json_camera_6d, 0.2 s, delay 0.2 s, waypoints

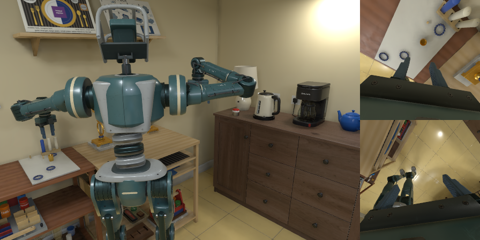R 99 -103 1349, 1 96 29, 100 -3 5, 110. L -812 93 1497, 2 96 29, 42 -27 87, 50. Base. Camera 696, -2 -96 -28
{"right": {"position": [0.099, -0.103, 1.349], "rotation": [-0.052, -0.284, 0.957, 0.999, -0.026, 0.047], "gripper": 0.110}, "left": {"position": [-0.812, 0.093, 1.497], "rotation": [-0.907, -0.105, 0.408, 0.421, -0.269, 0.866], "gripper": 0.050}, "base": [0.000, 0.000, 0.000]}

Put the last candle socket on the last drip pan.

{"right": {"position": [0.099, -0.103, 1.350], "rotation": [-0.050, -0.283, 0.958, 0.999, -0.029, 0.044], "gripper": 0.110}, "left": {"position": [-0.831, 0.166, 1.537], "rotation": [-0.902, -0.114, 0.417, 0.433, -0.269, 0.860], "gripper": 0.044}, "base": [0.000, 0.000, 0.000]}
